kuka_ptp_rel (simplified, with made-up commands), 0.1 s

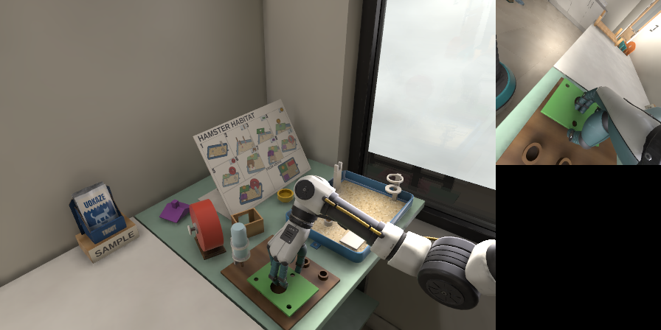R joints 34 14 74 49 -98 -72, 533 -238 37, 0 0 -100, 24 97 0, 38, tips 15 19 124, 24 72 125, 6 72 125, -10 41 63, -21 39 57. Torso joints 366. Base. Camera 259 265 689, 52 -69 -50, -82 -56 -7

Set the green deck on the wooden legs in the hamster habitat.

GRIP(22.9)
SET_thumb({thumb_x 0.2, thumb_y 1.2, thumb_z -0.7})
SET_index({index_x -0.1, index_y -1.1, index_z -0.1})
SET_middle({middle_x 0.2, middle_y -1.2, middle_z -0.2})
